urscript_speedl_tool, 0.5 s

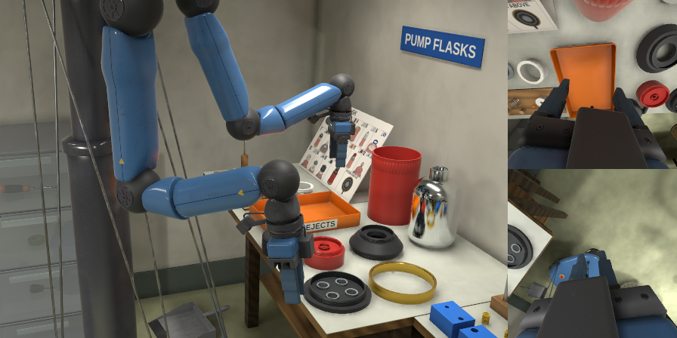R 86 570 933, 17 98 -6, -33 0 -94, 24. L 265 539 1657, 0 100 -1, 8 -1 -100, 79. Base. Camera 735, 1 33 94, 100 -2 0

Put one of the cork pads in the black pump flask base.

speedl(in_tool([0.000, 0.000, 0.000, 0.00, 0.00, 0.00]), a=5) # right
rq_move(191) # right
speedl(in_tool([-0.126, -0.194, 0.064, 0.00, 0.00, -0.56]), a=5) # left
rq_move(62) # left
set_base([0.000, 0.000, 0.000])
